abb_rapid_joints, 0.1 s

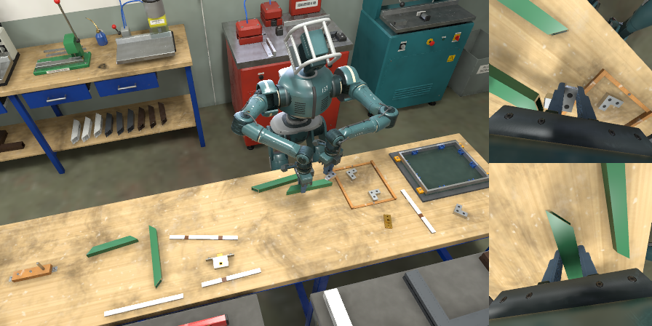R joints 111 35 -115 91 -73 77 141, 503 -175 989, 1 0 -100, -100 0 -1, 30. L joints 92 12 -87 90 91 -92 -77, 438 -22 988, 1 -2 -100, -42 91 -3, 22. Torso joints 393. Base. Camera 1442 -590 2250, -67 11 -73, 22 97 -5
T_ROB_R: MoveAbsJ [110.8,34.9,-114.7,91.3,-73.2,77.3,141.1], vmax, fine, tool0;
T_ROB_R: g_MoveTo 29.6;
T_ROB_L: MoveAbsJ [91.5,11.8,-86.9,90.4,91.2,-91.9,-76.8], vmax, fine, tool0;
T_ROB_L: g_MoveTo 22.2;
Set_torso [393.3];
Set_base [0.0,0.0,0.0];

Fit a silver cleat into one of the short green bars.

T_ROB_R: MoveAbsJ [110.1,34.9,-115.0,91.3,-73.7,76.5,141.2], vmax, fine, tool0;
T_ROB_R: g_MoveTo 0.3;
T_ROB_L: MoveAbsJ [90.8,11.8,-87.4,90.4,90.4,-91.3,-76.8], vmax, fine, tool0;
T_ROB_L: g_MoveTo 0.3;
